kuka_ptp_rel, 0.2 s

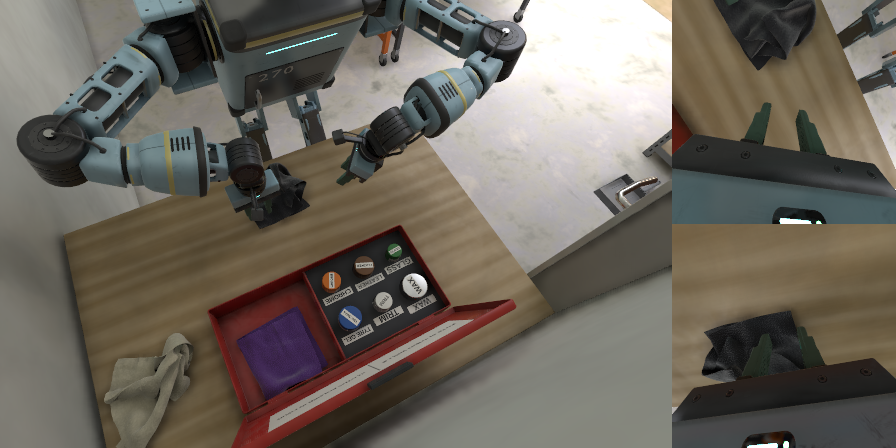R joints 124 54 -111 133 -98 76 77, 371 -219 864, 1 0 -100, 4 -100 0, 37. L joints 120 26 -98 109 110 -67 -53, 388 6 918, -27 -32 -91, -76 65 0, 36. Torso joints 404. Base. Camera 838 -279 1690, -38 24 -89, 44 90 5

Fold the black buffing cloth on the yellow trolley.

R: PTP_REL {A1 -1.02, A2 -0.44, A3 -0.42, A4 -0.48, A5 -1.21, A6 -0.61, A7 0.26}
L: PTP_REL {A1 -0.46, A2 -3.20, A3 -0.41, A4 -2.05, A5 0.34, A6 -0.11, A7 -1.96}
